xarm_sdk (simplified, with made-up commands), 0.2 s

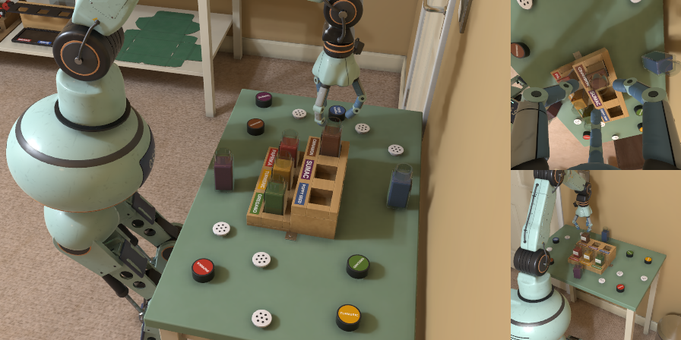R 482 -58 189, 0 0 -100, 41 -91 0, 58, tips 0 -37 146, 32 18 146, -32 19 146. Base. Camera 318 -1093 954, 0 74 -67, 100 0 0
arm.set_servo_cartesian([482.2, -58.1, 189.3, -179.9, 0.1, 24.4])
arm.set_gripper_position(348)
arm.move_thumb(0.0, -36.8, 146.5)
arm.move_index(32.3, 18.3, 146.3)
arm.move_middle(-32.2, 18.9, 146.2)
base.move(0.0, 0.0, 0.0)

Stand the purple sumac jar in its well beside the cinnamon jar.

arm.set_servo_cartesian([443.2, -63.7, 201.6, -179.8, 0.1, 28.5])
arm.set_gripper_position(347)
arm.move_thumb(0.0, -36.6, 146.5)
arm.move_index(32.4, 18.2, 146.2)
arm.move_middle(-31.9, 18.8, 146.1)
